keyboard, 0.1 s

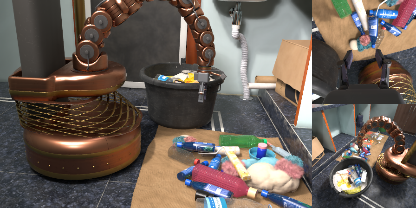R 239 520 1433, -2 99 -12, -31 -12 -94, 63. Camera 808, 1 36 93, 100 -2 0

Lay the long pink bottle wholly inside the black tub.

> d3 f14 s18 q1 j1
